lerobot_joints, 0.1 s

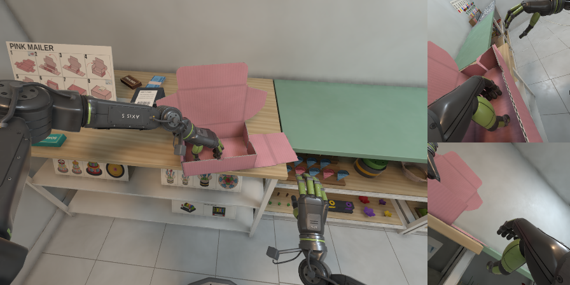R joints 8 48 -66 106 -89 -70 124, 433 -209 21, 92 1 -40, 40 -1 92, 67, tips 15 6 124, 21 88 125, 4 89 125, -12 89 122, -28 91 109. L joints 90 32 -120 83 -60 26 142, 518 81 17, 0 -1 -100, -35 94 -1, 47, tips 16 -14 124, 21 -76 125, 4 -76 125, -13 -78 121, -27 -80 109. Torso joints 427. Base. Head 7 48. Camera 97 9 574, 66 8 -74, 12 -99 0
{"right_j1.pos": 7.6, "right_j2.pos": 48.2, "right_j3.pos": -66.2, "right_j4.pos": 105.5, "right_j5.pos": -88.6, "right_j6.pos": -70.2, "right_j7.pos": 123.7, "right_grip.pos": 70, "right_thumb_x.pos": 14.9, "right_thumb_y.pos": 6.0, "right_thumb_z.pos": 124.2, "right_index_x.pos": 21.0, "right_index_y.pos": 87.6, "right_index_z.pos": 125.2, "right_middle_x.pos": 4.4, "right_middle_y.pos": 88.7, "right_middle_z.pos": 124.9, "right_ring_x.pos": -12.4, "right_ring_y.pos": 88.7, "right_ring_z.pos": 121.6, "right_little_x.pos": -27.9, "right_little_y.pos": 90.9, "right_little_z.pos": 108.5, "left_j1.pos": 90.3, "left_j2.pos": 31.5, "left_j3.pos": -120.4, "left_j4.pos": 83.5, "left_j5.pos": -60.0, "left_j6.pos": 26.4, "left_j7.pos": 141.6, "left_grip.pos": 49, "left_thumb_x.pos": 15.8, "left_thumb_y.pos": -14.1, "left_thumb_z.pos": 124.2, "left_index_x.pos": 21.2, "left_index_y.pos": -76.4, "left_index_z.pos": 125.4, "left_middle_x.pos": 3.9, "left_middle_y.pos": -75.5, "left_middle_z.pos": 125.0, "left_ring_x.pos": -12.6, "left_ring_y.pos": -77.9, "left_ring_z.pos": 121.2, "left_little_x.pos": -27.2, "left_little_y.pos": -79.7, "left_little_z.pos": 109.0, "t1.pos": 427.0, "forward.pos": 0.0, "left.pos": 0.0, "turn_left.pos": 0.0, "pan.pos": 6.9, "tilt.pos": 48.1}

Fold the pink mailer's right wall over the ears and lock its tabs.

{"right_j1.pos": 7.6, "right_j2.pos": 48.3, "right_j3.pos": -66.2, "right_j4.pos": 105.6, "right_j5.pos": -88.3, "right_j6.pos": -70.1, "right_j7.pos": 123.5, "right_grip.pos": 70, "right_thumb_x.pos": 15.0, "right_thumb_y.pos": 5.7, "right_thumb_z.pos": 124.2, "right_index_x.pos": 21.0, "right_index_y.pos": 87.8, "right_index_z.pos": 125.2, "right_middle_x.pos": 4.4, "right_middle_y.pos": 88.6, "right_middle_z.pos": 124.8, "right_ring_x.pos": -12.4, "right_ring_y.pos": 89.1, "right_ring_z.pos": 121.6, "right_little_x.pos": -27.9, "right_little_y.pos": 91.2, "right_little_z.pos": 108.7, "left_j1.pos": 88.6, "left_j2.pos": 31.6, "left_j3.pos": -120.0, "left_j4.pos": 82.9, "left_j5.pos": -60.0, "left_j6.pos": 25.8, "left_j7.pos": 140.2, "left_grip.pos": 29, "left_thumb_x.pos": 15.7, "left_thumb_y.pos": -25.7, "left_thumb_z.pos": 123.2, "left_index_x.pos": 21.2, "left_index_y.pos": -72.3, "left_index_z.pos": 124.9, "left_middle_x.pos": 3.8, "left_middle_y.pos": -74.2, "left_middle_z.pos": 125.0, "left_ring_x.pos": -12.6, "left_ring_y.pos": -77.8, "left_ring_z.pos": 121.2, "left_little_x.pos": -27.2, "left_little_y.pos": -79.3, "left_little_z.pos": 109.0, "t1.pos": 426.6, "forward.pos": 0.0, "left.pos": -0.1, "turn_left.pos": 0.0, "pan.pos": 6.9, "tilt.pos": 48.1}
